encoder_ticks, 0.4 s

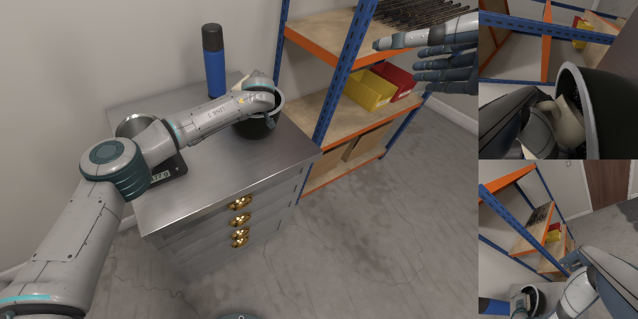R joints 143 77 90 128 50 114 -73, 454 -223 417, 69 54 -48, 41 -84 -36, 93, tips 15 -10 122, 21 103 119, 4 105 123, -13 105 119, -28 101 98. L joints 86 7 92 59 -134 -64 38, 772 -18 118, 54 45 -71, -76 63 -18, 70, tips 13 -4 123, 21 -91 123, 4 -87 123, -12 -88 119, -27 -87 105. Torso joints 779. Camera 127 2 570, 64 2 -77, 3 -100 0
3670,2921,3075,3504,2612,3343,1212,93,15,-10,122,21,103,119,4,105,123,-13,105,119,-28,101,98,3024,2131,3097,2716,524,1315,2476,70,13,-4,123,21,-91,123,4,-87,123,-12,-88,119,-27,-87,105,779

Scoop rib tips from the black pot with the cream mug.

3670,2922,3076,3506,2612,3343,1212,93,15,-10,122,21,103,119,4,105,123,-13,105,119,-28,101,98,2992,2136,3107,2716,537,1358,2507,55,18,-57,106,20,-63,122,4,-69,120,-12,-82,119,-27,-86,106,779
